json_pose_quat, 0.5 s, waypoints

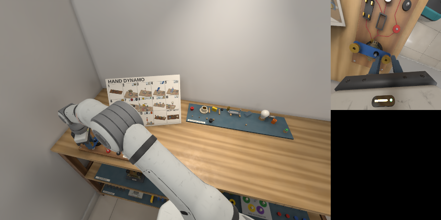R 324 640 66, 1 0 -100, -89 -46 -1, 32. Base. Camera 3 169 730, 69 16 -71, 23 -97 0
{"arm": {"position": [0.324, 0.640, 0.066], "rotation": [0.004, -0.854, 0.520, -0.002], "gripper": 0.032}, "base": [0.000, 0.000, 0.000]}

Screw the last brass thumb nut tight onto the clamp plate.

{"arm": {"position": [0.324, 0.639, 0.067], "rotation": [0.003, -0.999, -0.052, -0.001]}, "base": [0.001, 0.000, 0.000]}
